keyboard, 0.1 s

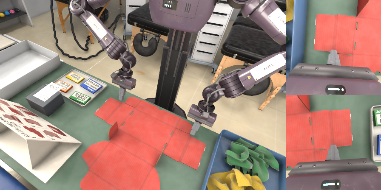R -71 688 632, -15 94 -31, -87 3 49, 0. L 273 688 438, -19 94 -29, -87 -2 49, 0. Base. Camera 1508, 4 72 69, 100 -6 0

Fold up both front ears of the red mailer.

R> d1 f7 w3 L> d3 f8 w4
